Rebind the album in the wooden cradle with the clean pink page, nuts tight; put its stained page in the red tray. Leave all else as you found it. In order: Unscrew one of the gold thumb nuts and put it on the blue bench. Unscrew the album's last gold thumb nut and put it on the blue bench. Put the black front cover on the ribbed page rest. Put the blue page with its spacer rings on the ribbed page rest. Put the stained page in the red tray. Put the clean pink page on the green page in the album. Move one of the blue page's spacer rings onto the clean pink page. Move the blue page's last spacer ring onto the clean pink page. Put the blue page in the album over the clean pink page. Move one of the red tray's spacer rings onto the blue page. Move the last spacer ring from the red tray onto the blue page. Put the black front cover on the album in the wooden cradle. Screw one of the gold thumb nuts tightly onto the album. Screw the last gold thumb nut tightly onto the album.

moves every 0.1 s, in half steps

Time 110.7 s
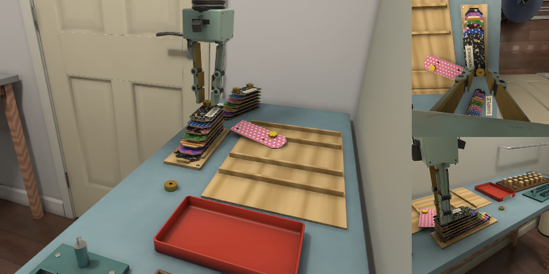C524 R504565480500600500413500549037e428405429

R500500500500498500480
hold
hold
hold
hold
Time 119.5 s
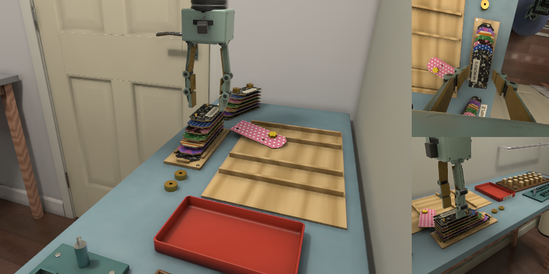C524 R504564468500600500405500532077e428402423

R502506499
R504514499500502500500
R502518499
R500514500
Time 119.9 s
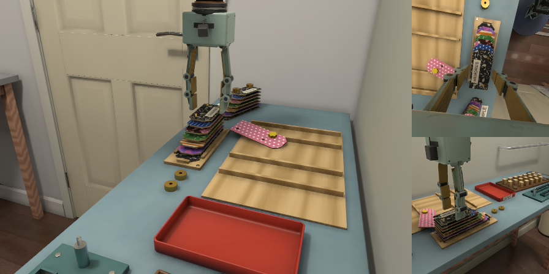C524 R505567467500600500406500533077e429403423

hold
R500504500
R499502498499500498485
hold
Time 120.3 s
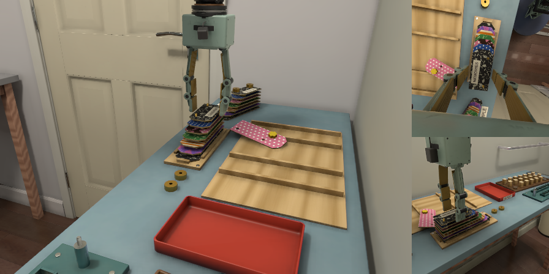C524 R505567467500600500406500533077e429404423

hold
hold
hold
hold
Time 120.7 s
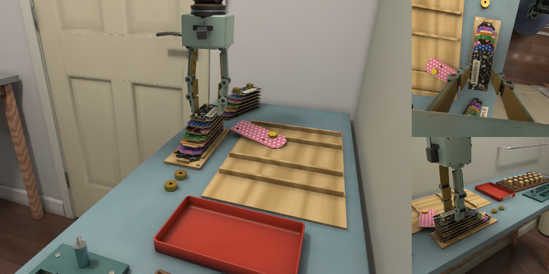C524 R505567467500600500406501533064e429403423

R500490500500500500497
R500480500
R503472497
R508470493
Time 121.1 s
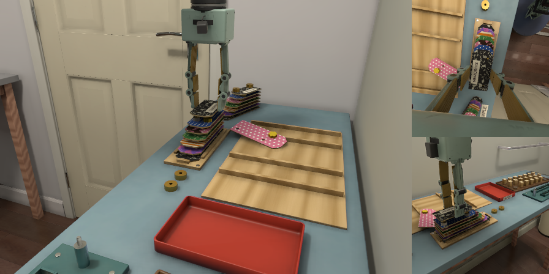C524 R505564467501600500406501533064e427402422

R521470476
R537474455
R554486435
R563496425
